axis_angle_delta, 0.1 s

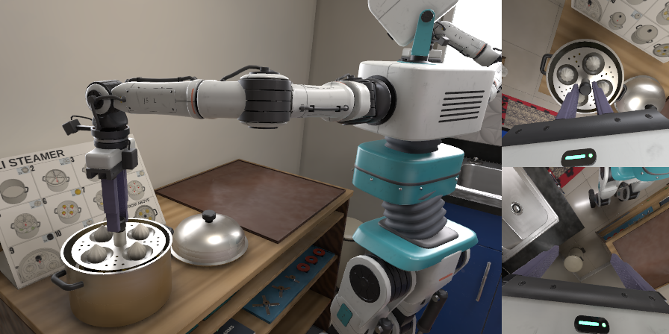R 299 -351 396, 0 0 -100, 34 94 0, 128. L 191 739 187, 0 0 -100, 82 -57 0, 32. Base. Camera -519 868 558, 80 -51 -33, -52 -85 5

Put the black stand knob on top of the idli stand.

right position: 0.0 0.0 0.0
left position: 0.1 0.0 -0.2; rotation: -0.61 -0.74 -0.29 0.1; gripper: 4.4
base: 0.0 0.0 0.0
